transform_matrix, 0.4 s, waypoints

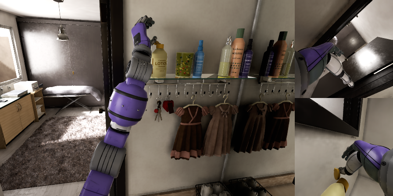R 499 -484 1792, 69 -68 25, 20 51 83, 36, tips 15 22 124, 21 73 126, 4 72 125, -12 72 122. L 334 222 1507, 47 -88 -10, -88 -47 -1, 96, tips 15 12 123, 21 -106 124, 4 -106 125, -13 -107 122. Camera -155 -342 1726, 94 -19 -29, -19 -98 3
right matrix: 0.695 0.197 0.691 0.499 0.527 0.514 -0.677 -0.484 -0.489 0.835 0.253 1.792; gripper: 0.036; thumb: 0.015 0.022 0.124; index: 0.021 0.073 0.126; middle: 0.004 0.072 0.125; ring: -0.012 0.072 0.122
left matrix: 0.041 -0.881 0.472 0.334 -0.090 -0.473 -0.876 0.222 0.995 -0.007 -0.099 1.507; gripper: 0.096; thumb: 0.015 0.012 0.123; index: 0.021 -0.106 0.124; middle: 0.004 -0.106 0.125; ring: -0.013 -0.107 0.122

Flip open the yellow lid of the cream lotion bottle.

right matrix: 0.696 0.196 0.691 0.457 0.527 0.514 -0.676 -0.471 -0.488 0.835 0.255 1.806; gripper: 0.046; thumb: 0.015 0.015 0.124; index: 0.021 0.079 0.125; middle: 0.004 0.079 0.125; ring: -0.012 0.079 0.122
left matrix: 0.041 -0.881 0.472 0.334 -0.090 -0.473 -0.876 0.222 0.995 -0.007 -0.098 1.507
